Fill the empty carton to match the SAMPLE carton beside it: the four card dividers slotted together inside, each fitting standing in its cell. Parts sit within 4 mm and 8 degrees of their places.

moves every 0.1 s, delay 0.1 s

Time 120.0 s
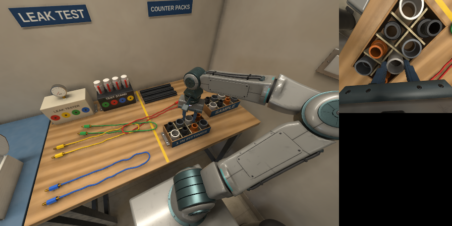C546 R530627354500600500406500535039e592555293 E474546

hold
hold
hold
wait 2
R500490500
R500480499500500500506
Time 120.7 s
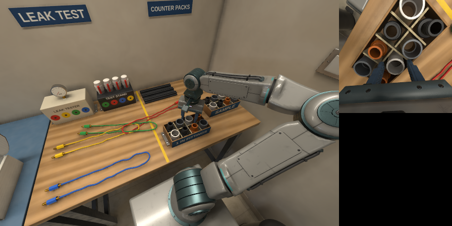C546 R530627354500600500406500535053e592555293 E474546

R499469497e497495492
R498461494500500500515e497494491
R496456490e495492489
R494456486500500500518e493491487
R493457484e493492487
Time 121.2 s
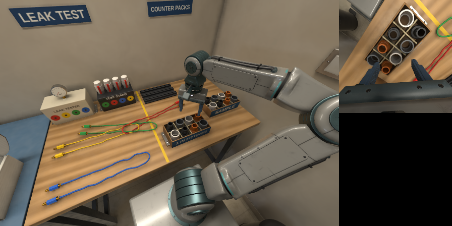C546 R529608351500600500406500535089e590552289 E474546

R494459483499500500512e493492489
R494464484e494492491
R495470486500500500506e494493493
R496477490e495495495
R497485493e496497498
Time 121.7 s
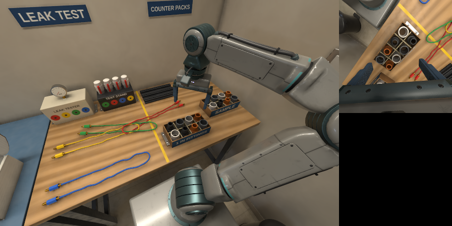C546 R526589343500600500406500535110e587548283 E474546

R499493497
R500498499
hold
hold
hold
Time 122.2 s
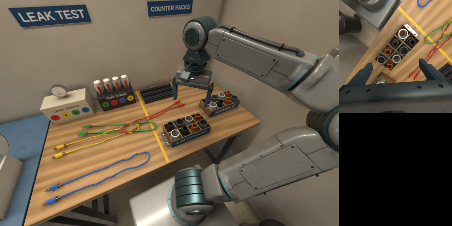C546 R525586341500600500406500535110e586547282 E474546

hold
hold
hold
hold
hold
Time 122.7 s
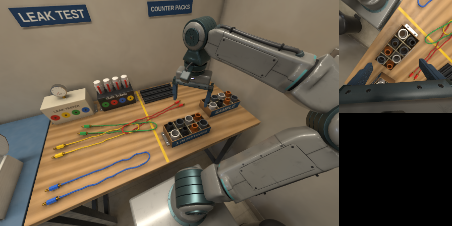C546 R525586342500600500406500535110e586547282 E474546

done
